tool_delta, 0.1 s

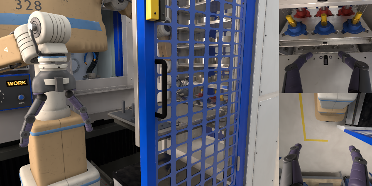R -192 173 471, 0 100 0, 81 0 59, 126, tips 0 -74 146, 0 74 147. L 313 275 1234, 62 65 45, 59 0 -81, 70, tips 0 43 146, 0 -43 146. Base. Camera 304, 0 17 99, 100 2 0

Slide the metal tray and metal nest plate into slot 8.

R500500500 L491501458500497500492t500496501i500505500 B500500500
